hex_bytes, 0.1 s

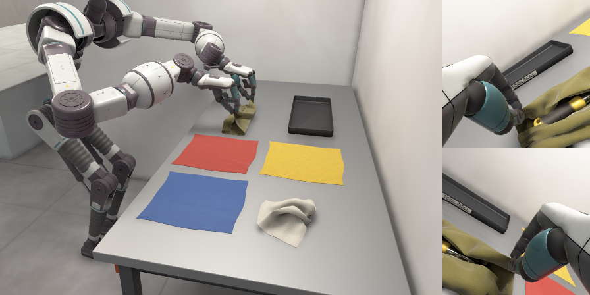R 47 486 1323, 40 91 -9, 88 -41 -22, 0, tips 21 50 152, 25 67 154, 9 56 78. L 125 505 1545, 33 94 -10, -90 35 26, 0, tips 23 -50 151, 26 -69 154, 9 -56 78. Base. Camera 1435, 0 44 90, 100 0 0

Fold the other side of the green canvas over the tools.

8057B58007D37FF80EFFF8008008008008008008008008007FF8297EC8527FF804FF9800800800800800800800800800800800800
